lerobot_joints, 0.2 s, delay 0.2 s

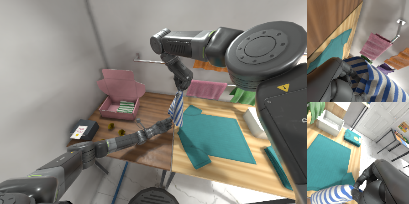R joints 118 -9 -127 48 120 -115 151, 515 -59 1131, 0 0 -100, -33 -94 0, 0, tips 16 40 122, 16 55 123, 7 45 63, -10 43 56, -22 42 51. L joints 39 22 -78 67 34 40 168, 502 -36 918, 13 -69 72, -68 46 57, 13, tips 15 -27 124, 16 -67 125, 6 -44 74, -10 -40 66, -22 -39 59. Torso joints 338. Base. Head 8 42. Camera 82 13 1435, 72 10 -68, 14 -99 0
{"right_j1.pos": 117.9, "right_j2.pos": -9.0, "right_j3.pos": -127.2, "right_j4.pos": 47.5, "right_j5.pos": 120.3, "right_j6.pos": -114.8, "right_j7.pos": 150.7, "right_grip.pos": 0, "right_thumb_x.pos": 15.7, "right_thumb_y.pos": 39.9, "right_thumb_z.pos": 122.0, "right_index_x.pos": 16.5, "right_index_y.pos": 54.8, "right_index_z.pos": 123.2, "right_middle_x.pos": 6.7, "right_middle_y.pos": 45.1, "right_middle_z.pos": 62.8, "right_ring_x.pos": -10.4, "right_ring_y.pos": 42.8, "right_ring_z.pos": 56.2, "right_little_x.pos": -22.0, "right_little_y.pos": 42.1, "right_little_z.pos": 51.1, "left_j1.pos": 38.7, "left_j2.pos": 22.3, "left_j3.pos": -77.6, "left_j4.pos": 66.8, "left_j5.pos": 33.7, "left_j6.pos": 40.1, "left_j7.pos": 167.9, "left_grip.pos": 14, "left_thumb_x.pos": 15.2, "left_thumb_y.pos": -27.2, "left_thumb_z.pos": 124.1, "left_index_x.pos": 15.6, "left_index_y.pos": -66.9, "left_index_z.pos": 125.4, "left_middle_x.pos": 6.3, "left_middle_y.pos": -43.7, "left_middle_z.pos": 74.2, "left_ring_x.pos": -10.0, "left_ring_y.pos": -40.2, "left_ring_z.pos": 66.1, "left_little_x.pos": -21.5, "left_little_y.pos": -38.6, "left_little_z.pos": 59.2, "t1.pos": 338.0, "forward.pos": 0.0, "left.pos": 0.0, "turn_left.pos": 0.0, "pan.pos": 8.0, "tilt.pos": 42.1}

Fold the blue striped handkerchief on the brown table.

{"right_j1.pos": 117.9, "right_j2.pos": -9.0, "right_j3.pos": -127.2, "right_j4.pos": 47.5, "right_j5.pos": 120.3, "right_j6.pos": -114.8, "right_j7.pos": 150.7, "right_grip.pos": 0, "right_thumb_x.pos": 15.7, "right_thumb_y.pos": 41.5, "right_thumb_z.pos": 121.3, "right_index_x.pos": 16.5, "right_index_y.pos": 52.6, "right_index_z.pos": 122.6, "right_middle_x.pos": 6.6, "right_middle_y.pos": 45.2, "right_middle_z.pos": 62.8, "right_ring_x.pos": -10.6, "right_ring_y.pos": 42.9, "right_ring_z.pos": 56.3, "right_little_x.pos": -21.5, "right_little_y.pos": 41.5, "right_little_z.pos": 51.8, "left_j1.pos": 38.7, "left_j2.pos": 22.3, "left_j3.pos": -77.6, "left_j4.pos": 66.8, "left_j5.pos": 33.7, "left_j6.pos": 40.1, "left_j7.pos": 167.9, "left_grip.pos": 5, "left_thumb_x.pos": 15.2, "left_thumb_y.pos": -31.2, "left_thumb_z.pos": 124.1, "left_index_x.pos": 15.7, "left_index_y.pos": -59.3, "left_index_z.pos": 125.5, "left_middle_x.pos": 6.5, "left_middle_y.pos": -43.8, "left_middle_z.pos": 73.4, "left_ring_x.pos": -10.1, "left_ring_y.pos": -40.0, "left_ring_z.pos": 65.6, "left_little_x.pos": -21.3, "left_little_y.pos": -38.6, "left_little_z.pos": 59.1, "t1.pos": 338.0, "forward.pos": 0.1, "left.pos": 0.0, "turn_left.pos": 0.0, "pan.pos": 8.1, "tilt.pos": 42.1}
